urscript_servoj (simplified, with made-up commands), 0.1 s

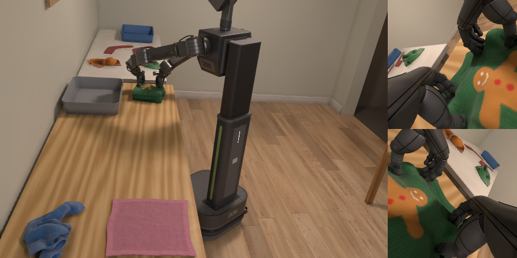R joints 71 -4 -111 72 -139 79 -64, 514 74 50, 0 0 -100, 93 -38 0, 39, tips 12 12 104, 17 66 105, 4 61 105, -11 62 102, -23 64 92. L joints 68 33 -95 58 118 -40 -59, 601 162 50, 0 -1 -100, -43 90 0, 38, tips 12 -11 104, 18 -62 105, 4 -61 105, -11 -62 102, -23 -64 91. Torso joints 799. Base. Camera -1306 1602 964, 61 -65 -46, -69 -72 10
right: servoj([1.2450, -0.0757, -1.9410, 1.2552, -2.4304, 1.3855, -1.1166])
right: rq_move(133)
right: set_thumb([0.012, 0.012, 0.104])
right: set_index([0.017, 0.066, 0.105])
right: set_middle([0.004, 0.061, 0.105])
right: set_ring([-0.011, 0.062, 0.102])
right: set_little([-0.023, 0.064, 0.092])
left: servoj([1.1822, 0.5715, -1.6658, 1.0115, 2.0528, -0.6928, -1.0315])
left: rq_move(136)
left: set_thumb([0.012, -0.011, 0.104])
left: set_index([0.018, -0.062, 0.105])
left: set_middle([0.004, -0.061, 0.105])
left: set_ring([-0.011, -0.062, 0.102])
left: set_little([-0.023, -0.064, 0.091])
set_torso([0.799])
set_base([0.000, 0.000, 0.0000])

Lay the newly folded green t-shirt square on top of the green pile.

right: servoj([1.2466, -0.0716, -1.9419, 1.2491, -2.4297, 1.3775, -1.1231])
right: rq_move(100)
right: set_thumb([0.011, 0.007, 0.104])
right: set_index([0.018, 0.071, 0.105])
right: set_middle([0.004, 0.064, 0.105])
right: set_ring([-0.011, 0.065, 0.102])
right: set_little([-0.023, 0.066, 0.092])
left: servoj([1.1797, 0.5564, -1.6606, 0.9916, 2.0546, -0.6965, -1.0381])
left: rq_move(109)
left: set_thumb([0.012, -0.006, 0.104])
left: set_index([0.018, -0.065, 0.105])
left: set_middle([0.004, -0.066, 0.105])
left: set_ring([-0.010, -0.065, 0.102])
left: set_little([-0.023, -0.067, 0.091])
